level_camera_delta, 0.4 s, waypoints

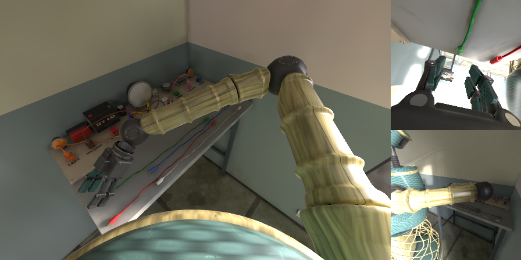R -312 499 191, -56 58 -60, 73 -1 -68, 54. Base. Camera 560, 0 74 68, 100 0 0

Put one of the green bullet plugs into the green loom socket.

R498510501500500500470 B500500500
